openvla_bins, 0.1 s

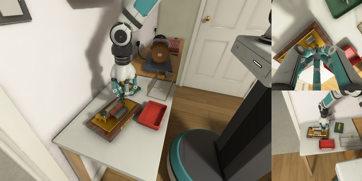R -52 12 575, -2 81 59, 81 35 -46, 18, tips 0 -17 146, 17 -5 146, 10 14 146, -10 14 146, -16 -5 147. Camera 443, 2 -81 -59

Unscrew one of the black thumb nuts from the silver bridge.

128 128 128 128 105 111 29 128 126 129 131 128 129 129 130 129 126 130 129 125 127 129
